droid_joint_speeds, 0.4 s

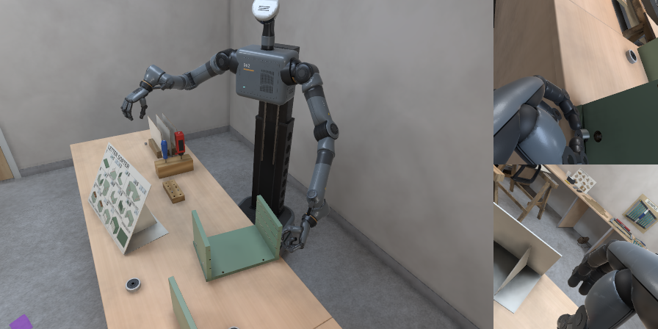R joints -2 58 5 122 34 -71 42, 551 -423 337, 17 -2 -98, 95 -27 17, 36, tips 17 20 124, 26 73 125, 6 73 124, -15 73 121. L joints 17 38 -15 51 113 -25 28, 636 404 33, 59 -77 -25, -59 -62 51, 2, tips 18 -31 108, 25 -55 109, 6 -45 63, -14 -43 56. Torso joints 757. Base. Camera 1464 699 933, -74 -41 -53, -51 86 3

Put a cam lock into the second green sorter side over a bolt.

[0.00, 0.00, 0.00, 0.00, 0.00, 0.00, 0.00, 0.62, 0.000, 0.000, 0.000, 0.000, 0.000, 0.000, 0.000, 0.000, 0.000, 0.000, 0.000, 0.000, 0.31, -0.17, 0.31, -0.61, 0.08, -0.52, -0.53, 1.00, 0.000, 0.000, 0.000, 0.000, 0.000, 0.000, 0.000, 0.000, 0.000, 0.000, 0.000, 0.000, 0.000, 0.000, 0.000, 0.000]
